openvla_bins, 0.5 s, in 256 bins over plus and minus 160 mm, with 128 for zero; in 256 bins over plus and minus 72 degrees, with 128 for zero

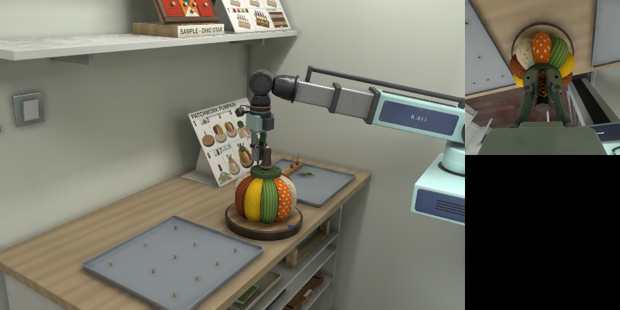R 80 1 1409, -2 95 32, 74 -20 64, 13. Base. Camera 661, 2 -95 -32

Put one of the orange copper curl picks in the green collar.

127 136 130 128 128 128 1 128 128 128
